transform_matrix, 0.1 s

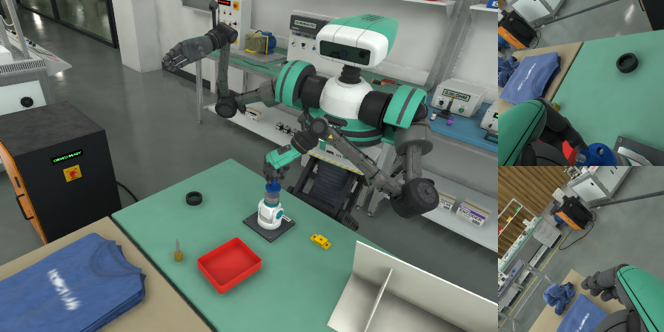R 442 -385 494, 82 55 -18, 52 -83 -19, 96, tips 15 -12 123, 21 106 124, 4 106 125, -13 107 122, -28 104 102. L 419 -37 183, 2 0 -100, -70 72 -1, 6, tips 17 -32 125, 16 -61 126, 7 -45 63, -10 -43 56, -22 -42 51. Base. Camera 1130 367 763, -68 -48 -55, -60 80 5
right matrix: 0.260 0.517 0.815 0.442 -0.063 -0.834 0.549 -0.385 0.964 -0.194 -0.184 0.494; gripper: 0.096; thumb: 0.015 -0.012 0.123; index: 0.021 0.106 0.124; middle: 0.004 0.106 0.125; ring: -0.013 0.107 0.122; little: -0.028 0.104 0.102
left matrix: -0.718 -0.696 0.016 0.419 -0.696 0.718 -0.003 -0.037 -0.009 -0.013 -1.000 0.183; gripper: 0.006; thumb: 0.017 -0.032 0.125; index: 0.016 -0.061 0.126; middle: 0.007 -0.045 0.063; ring: -0.010 -0.043 0.056; little: -0.022 -0.042 0.051
base: 0.000 0.000 0.000

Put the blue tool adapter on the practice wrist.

left matrix: -0.748 -0.664 0.010 0.419 -0.664 0.748 0.004 -0.037 -0.010 -0.004 -1.000 0.180; gripper: 0.000; thumb: 0.018 -0.048 0.120; index: 0.018 -0.045 0.120; ring: -0.010 -0.042 0.056; little: -0.021 -0.041 0.052
